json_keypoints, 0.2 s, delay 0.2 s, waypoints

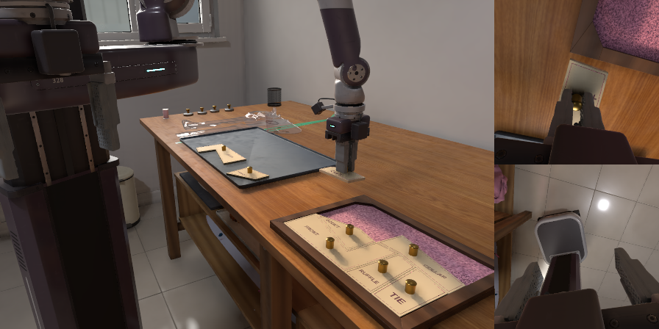R 304 -173 276, 0 0 -100, 0 -100 0, 94. L 349 447 79, 0 1 -100, -35 -94 -1, 14. Base. Camera 671 -324 380, -59 73 -34, 78 62 -3
{"right": {"points": [304.1, -172.6, 396.3, 303.8, -115.9, 276.2, 303.8, -229.9, 276.4]}, "left": {"points": [348.9, 445.8, 198.5, 343.1, 431.0, 78.4, 355.0, 462.7, 78.7]}, "base": [0.0, 0.0, 0.000]}

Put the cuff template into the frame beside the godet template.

{"right": {"points": [303.7, -172.8, 396.3, 303.6, -115.9, 276.3, 303.6, -229.9, 276.3]}, "left": {"points": [429.2, 390.1, 191.9, 426.4, 380.6, 71.9, 433.8, 399.2, 72.0]}, "base": [0.5, -0.4, 0.001]}
